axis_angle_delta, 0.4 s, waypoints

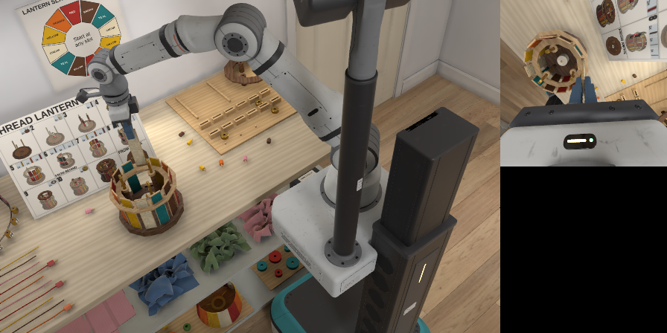R 511 422 247, 0 0 -100, 91 -41 0, 4. Base. Camera -519 619 1092, 61 -33 -72, -56 -83 -9

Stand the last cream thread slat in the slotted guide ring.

position: 0.0 0.0 -5.8; gripper: 0.0
base: 0.0 0.0 0.0
